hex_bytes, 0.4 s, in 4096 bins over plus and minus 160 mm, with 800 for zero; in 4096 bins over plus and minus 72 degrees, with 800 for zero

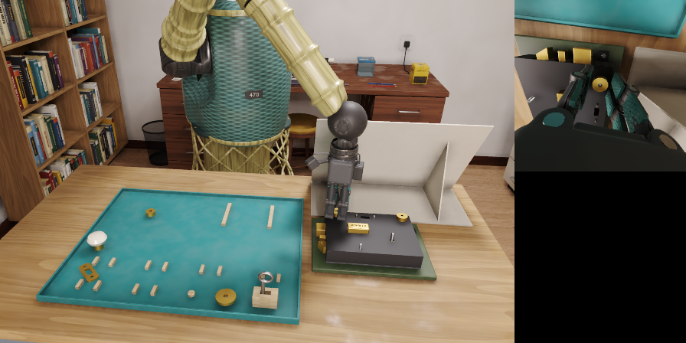R 196 567 859, -1 100 0, 30 0 95, 33. Base. Camera 641, 0 48 88, 100 0 0

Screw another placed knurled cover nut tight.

7FE800804808803510B3B800800800
